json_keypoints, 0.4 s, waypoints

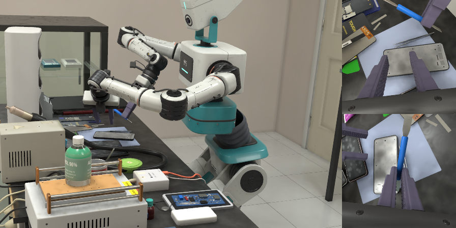R 383 -9 75, 52 19 -83, -36 -83 -42, 9. L 474 60 77, -15 -65 -75, -97 23 0, 42. Base. Camera 663 1940 646, -23 -94 -27, -97 22 5
{"right": {"points": [320.5, -32.1, 174.5, 388.6, 3.5, 81.2, 378.0, -20.9, 68.8]}, "left": {"points": [492.9, 137.6, 166.2, 444.0, 67.2, 76.7, 504.5, 52.8, 76.5]}, "base": [0.0, 0.0, 0.000]}

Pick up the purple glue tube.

{"right": {"points": [360.6, -44.9, 174.6, 399.3, -12.8, 65.2, 396.6, -32.0, 60.4]}, "left": {"points": [521.6, 140.4, 169.0, 476.7, 73.8, 74.6, 537.8, 62.6, 73.9]}}
